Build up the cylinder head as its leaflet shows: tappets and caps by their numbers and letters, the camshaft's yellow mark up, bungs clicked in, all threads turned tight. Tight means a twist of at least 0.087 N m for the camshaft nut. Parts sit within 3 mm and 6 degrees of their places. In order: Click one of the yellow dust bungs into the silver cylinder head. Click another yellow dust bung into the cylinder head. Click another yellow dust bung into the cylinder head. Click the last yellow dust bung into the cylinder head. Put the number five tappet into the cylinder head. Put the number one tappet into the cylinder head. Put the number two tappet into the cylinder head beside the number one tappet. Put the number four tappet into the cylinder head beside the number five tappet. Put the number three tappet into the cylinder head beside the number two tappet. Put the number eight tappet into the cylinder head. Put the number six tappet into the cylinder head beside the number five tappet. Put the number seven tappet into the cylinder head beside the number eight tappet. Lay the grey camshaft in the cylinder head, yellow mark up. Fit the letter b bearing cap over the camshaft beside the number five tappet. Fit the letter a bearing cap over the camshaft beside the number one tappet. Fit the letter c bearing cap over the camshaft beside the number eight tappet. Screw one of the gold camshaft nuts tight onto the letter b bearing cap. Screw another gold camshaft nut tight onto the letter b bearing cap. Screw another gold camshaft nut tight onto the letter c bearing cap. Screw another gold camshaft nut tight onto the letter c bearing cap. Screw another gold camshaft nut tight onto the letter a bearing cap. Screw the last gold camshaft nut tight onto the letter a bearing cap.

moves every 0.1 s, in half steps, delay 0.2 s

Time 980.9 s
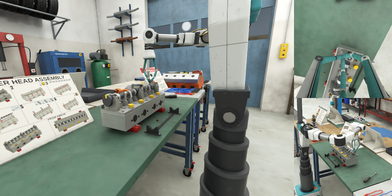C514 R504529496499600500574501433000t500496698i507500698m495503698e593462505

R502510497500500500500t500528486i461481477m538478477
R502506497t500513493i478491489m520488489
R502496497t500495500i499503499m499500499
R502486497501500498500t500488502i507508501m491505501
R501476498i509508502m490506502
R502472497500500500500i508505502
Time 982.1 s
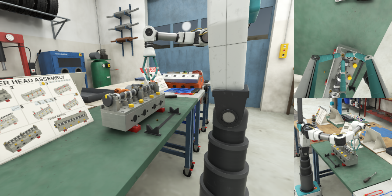C514 R505526496499600500575500433020t500484700i514508700m485509699e593462505

R503490478500504500500
R506486454500510500500
R510490416500518500500
R514502383500526500500e493496500
R515516360501536498500e480498501
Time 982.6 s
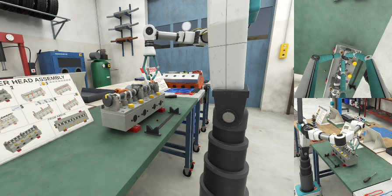C514 R505524492499600500572500431020t500484700i514508700m486508700e593461505

R517524349501544498500e470498502
R519532347498548499500e457504500
R519542350498552499500
R519556357498554499500
R517570365498554499500
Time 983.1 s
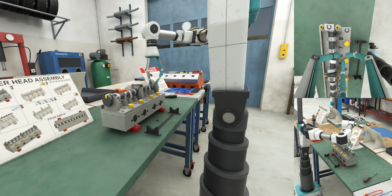C514 R508529463499600501550501413020t500484700i514508700m486508700e587460505

R517594379498550499500
R514612399497548501500
R510626426497542501500
R506626451497534501500e469564489
R505606474498522499500
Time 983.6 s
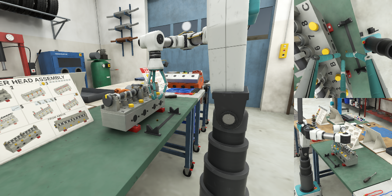C514 R511548437500600501514501401020t500484700i514508700m486508700e569466504

R503576488500512500500
R502544497
R501518498
hold
hold
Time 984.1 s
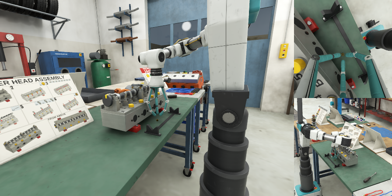C514 R512566433501600500501500400020t500484700i514508700m486508700e563477502

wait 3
R499514497500498500500
R499528497499494502500
R499540497
R501536498
R501524498
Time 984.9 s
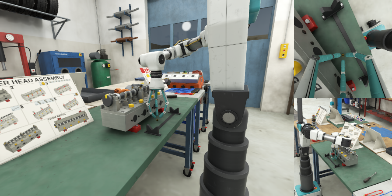C514 R512570433500600500503500400020t500484700i514508700m486508700e564478502

hold
R501502496
hold
hold
Rt500503500i497498500m503498500
R501500498t500505500i495497500m505497500
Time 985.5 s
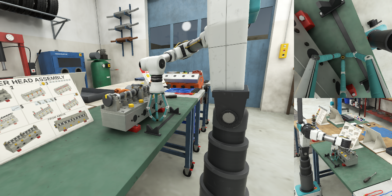C514 R512574433500600499504499400020t500484700i514508700m486508700e564481502

Rt500505500
Rt500505500i495497500m505497500
Rt500505500i495497500m505497500
Rt500502500i495497500
Rt500504498i495497497m505497497
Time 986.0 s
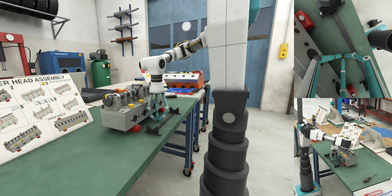C514 R512574433500600499504499400008t500490700i509505700m491505700e564481502

Rt500508496i490494495m510494495
Rt500511496i487493494m513493494
Rt500509497i488493495
hold
hold
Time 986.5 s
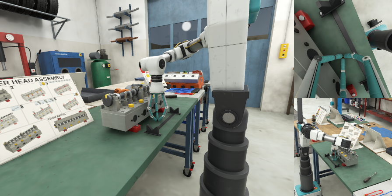C514 R512574433500600499504499400005t500491699i508505699m492505699e564481502

R499474497
R499446497e505472503
R498406496502494501500e506450506
R497382493501486498500e503438507
R487384487500460500500e492440502
R479404481501432498500e478450497
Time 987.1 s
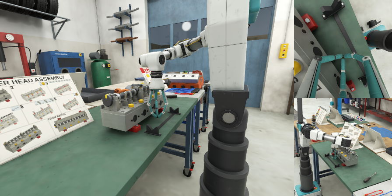C514 R512567433500600500504500400005t500491699i508505699m492505699e564477502

R470430476500412500500e467462493
R467444474501404498500e462470489
R465456473500404500500e464478489
R465460473500404500500
R467466474500404500500
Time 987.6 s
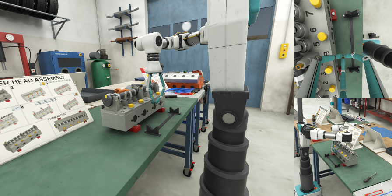C514 R507547429500600500549500413005t500491699i508505699m492505699e558467501

R467468474500404500500
R467472474500402500500
R467474474500402500500
R469476475501404503500e469486482
R469476475499404502500
